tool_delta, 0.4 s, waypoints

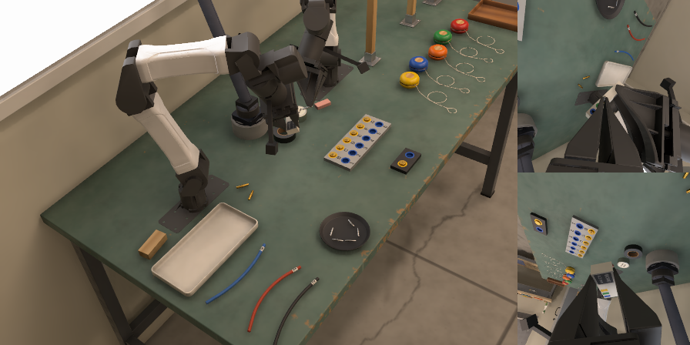R -7 890 1076, 30 83 47, -95 31 6, 26. L 42 868 1132, -40 69 -60, -26 -72 -65, 3. Camera 1081, -6 69 72, 100 9 0

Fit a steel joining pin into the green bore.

R500500500500500500490 L493497505500502500497
